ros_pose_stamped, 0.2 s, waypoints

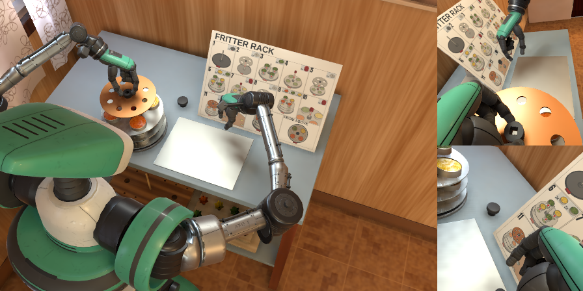R 568 -78 93, -20 16 -97, 64 77 -1, 20, tips 15 22 124, 15 71 126, 7 43 74, -10 40 66, -22 40 59. L 459 204 187, -31 -25 -92, -62 78 0, 12, tips 15 -27 124, 15 -65 125, 6 -44 63, -10 -43 56, -22 -42 51. Base. Camera -188 -495 1213, 49 28 -83, 49 -87 -1
right_pose: {position: {x: 0.5678, y: -0.0778, z: 0.0926}, orientation: {x: -0.337, y: -0.932, z: -0.042, w: 0.125}}
right_gripper: {position: 0.0198}
right_thumb: {thumb_x: 0.0149, thumb_y: 0.0223, thumb_z: 0.1242}
right_index: {index_x: 0.0152, index_y: 0.0710, index_z: 0.1256}
right_middle: {middle_x: 0.0066, middle_y: 0.0432, middle_z: 0.0743}
right_ring: {ring_x: -0.0101, ring_y: 0.0404, ring_z: 0.0657}
right_little: {little_x: -0.0216, little_y: 0.0395, little_z: 0.0593}
left_pose: {position: {x: 0.4593, y: 0.2037, z: 0.1872}, orientation: {x: 0.323, y: -0.924, z: 0.066, w: 0.191}}
left_gripper: {position: 0.0123}
left_thumb: {thumb_x: 0.0148, thumb_y: -0.0274, thumb_z: 0.1239}
left_index: {index_x: 0.0153, index_y: -0.0650, index_z: 0.1248}
left_middle: {middle_x: 0.0065, middle_y: -0.0444, middle_z: 0.0628}
left_ring: {ring_x: -0.0100, ring_y: -0.0430, ring_z: 0.0557}
left_little: {little_x: -0.0220, little_y: -0.0422, little_z: 0.0509}
base: {forward: 0.0000, left: 0.0000, turn_left: 0.000}

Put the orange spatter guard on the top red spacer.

right_pose: {position: {x: 0.5676, y: -0.0778, z: 0.0929}, orientation: {x: -0.337, y: -0.932, z: -0.043, w: 0.125}}
right_gripper: {position: 0.0194}
right_thumb: {thumb_x: 0.0150, thumb_y: 0.0228, thumb_z: 0.1249}
right_index: {index_x: 0.0152, index_y: 0.0706, index_z: 0.1256}
right_middle: {middle_x: 0.0065, middle_y: 0.0432, middle_z: 0.0739}
right_ring: {ring_x: -0.0102, ring_y: 0.0404, ring_z: 0.0655}
right_little: {little_x: -0.0209, little_y: 0.0395, little_z: 0.0587}
left_pose: {position: {x: 0.4594, y: 0.2037, z: 0.1878}, orientation: {x: 0.323, y: -0.924, z: 0.067, w: 0.192}}
left_gripper: {position: 0.0000}
left_thumb: {thumb_x: 0.0162, thumb_y: -0.0405, thumb_z: 0.1207}
left_index: {index_x: 0.0172, index_y: -0.0524, index_z: 0.1209}
left_middle: {middle_x: 0.0065, middle_y: -0.0444, middle_z: 0.0627}
left_ring: {ring_x: -0.0101, ring_y: -0.0432, ring_z: 0.0556}
left_little: {little_x: -0.0216, little_y: -0.0421, little_z: 0.0508}
base: {forward: 0.0002, left: 0.0002, turn_left: 0.000}
